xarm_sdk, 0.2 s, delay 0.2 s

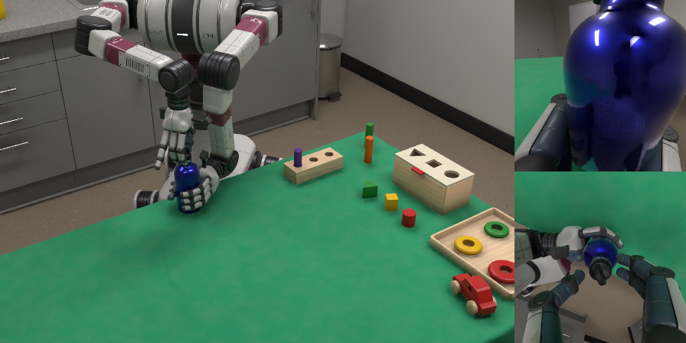R 555 103 180, -1 0 -100, 99 -15 0, 47, tips 0 -33 145, 23 32 146, 0 32 146, -23 101 131. L 598 109 54, 97 -24 -4, -24 -97 0, 24, tips 0 38 143, 23 -4 145, 0 -4 145, -23 -5 145. Camera 2053 674 1100, -83 -20 -53, -22 97 -2
right.set_servo_cartesian([554.7, 103.0, 179.5, -179.7, 0.2, 81.2])
right.set_gripper_position(316)
right.move_thumb(0.0, -32.7, 144.7)
right.move_index(23.0, 31.8, 146.2)
right.move_middle(0.0, 31.9, 146.5)
right.move_ring(-23.0, 100.6, 131.0)
left.set_servo_cartesian([598.1, 109.1, 54.1, -178.6, -87.5, -15.5])
left.set_gripper_position(163)
left.move_thumb(0.0, 38.0, 143.2)
left.move_index(23.0, -3.5, 144.9)
left.move_middle(0.0, -4.0, 144.7)
left.move_ring(-23.0, -5.0, 145.2)

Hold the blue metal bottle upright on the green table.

right.set_servo_cartesian([554.5, 102.7, 179.5, -179.8, 0.3, 79.2])
right.set_gripper_position(160)
right.move_thumb(0.0, -20.7, 144.7)
right.move_index(23.0, 20.3, 146.2)
right.move_middle(0.0, 19.4, 146.5)
right.move_ring(-23.0, 102.8, 128.9)
left.set_gripper_position(65)
left.move_thumb(0.0, 22.7, 142.2)
left.move_index(23.0, 10.6, 138.8)
left.move_middle(0.0, 12.1, 137.5)
left.move_ring(-23.0, 9.3, 138.8)
